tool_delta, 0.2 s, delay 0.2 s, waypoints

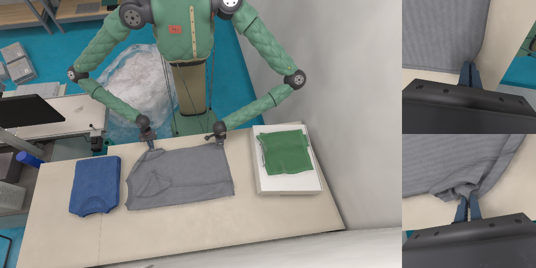R -372 1283 569, 9 91 -41, -98 0 -21, 8. L 83 1294 599, 0 100 0, -10 0 100, 3. Base. Camera 1313, -3 89 46, 100 3 0

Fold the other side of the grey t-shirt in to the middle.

R482498477498500505495 L498502496507500500501 B500500500
